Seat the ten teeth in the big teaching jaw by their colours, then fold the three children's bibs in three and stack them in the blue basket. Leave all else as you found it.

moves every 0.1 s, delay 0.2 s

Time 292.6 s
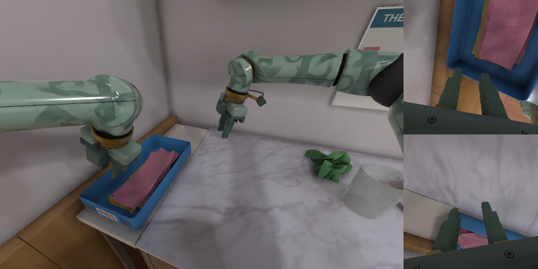C532 R521570366482598508524512404031e587513317 L442571321458590515584544469026e412512263 E475532

R555506497497512496500e531519487
R555505498497512496503e530517484
R555504497498511497500e529519483
R555504497498512497500e526519483
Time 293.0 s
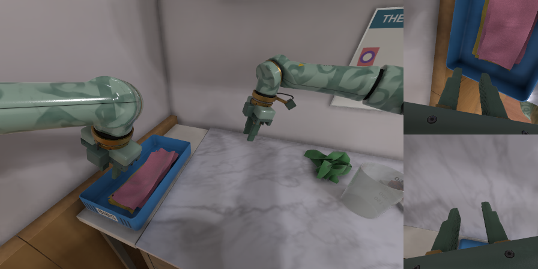C532 R547573364488599506506506400034e605523310 L442571321458590515584544469026e412512263 E475532

R555505497497512496500e522520485
R555506498497512496500
R555505498497512496500
R555505497498512497500
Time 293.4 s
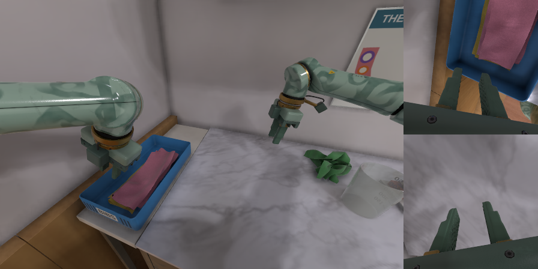C532 R567575364493600504491503400034e613529304 L442571321458590515584544469026e412513263 E475532

R555505497498512497500
R554505497497512496500
R545504498498510496500
R534502498499507497500
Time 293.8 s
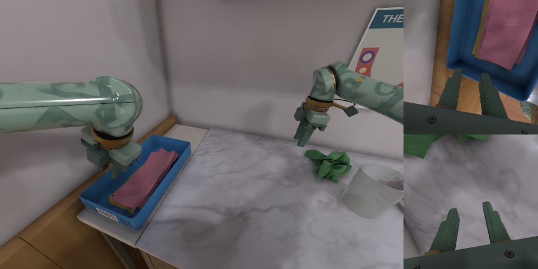C532 R593578362497600501472500404034e621537296 L441571321458590515584544469026e412513263 E475532

R519501499499504498500
R507500499
hold
hold
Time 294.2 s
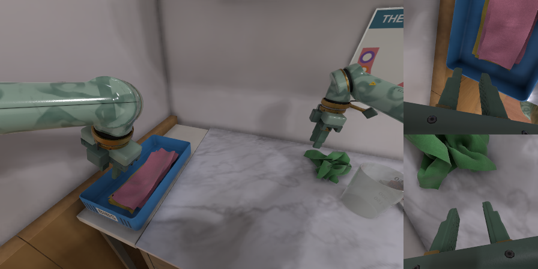C532 R602579362500600500465500406034e622539294 L441571321458590515584544469026e412513263 E475532

R501501502500496500500
R503503504500491500500
R504505505500486500500
R505506506500483500500
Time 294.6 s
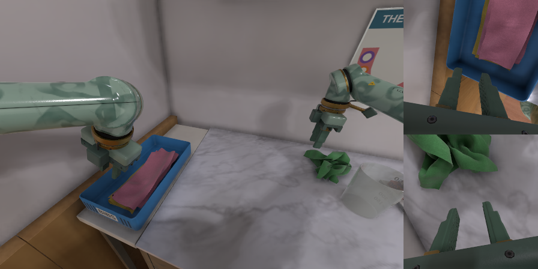C532 R602579363500600500469500405034e622539294 L442571321458590515584544469026e412513263 E475532

R506507506500482500500
R506507507500482500500
R506507507501481500500
R505507506501481500500
